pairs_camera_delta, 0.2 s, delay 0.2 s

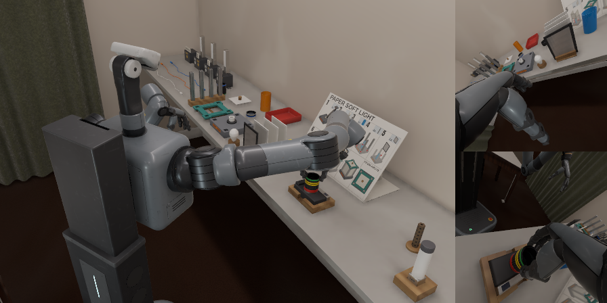R 314 89 1410, 1 86 52, -90 -22 38, 44, tips 17 17 123, 26 78 125, 6 78 124, -13 40 59. L -203 -77 1568, 0 86 51, -55 43 -72, 96, tips 17 13 122, 29 -106 123, 6 -107 125, -18 -107 121. Base. Camera 902, 0 -86 -51

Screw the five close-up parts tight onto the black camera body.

R: position x=+3 y=+2 z=+1 rotation rx=+0.0 ry=+41.2 rz=+24.1 grip=-15 thumb thumb_x=+0 thumb_y=+12 thumb_z=-2 index index_x=-1 index_y=-8 index_z=-1 middle middle_x=+0 middle_y=-8 middle_z=-2 ring ring_x=+0 ring_y=+1 ring_z=-2 | L: position x=+0 y=+0 z=+1 | base forward=+0 left=+0 turn_left=+0.1
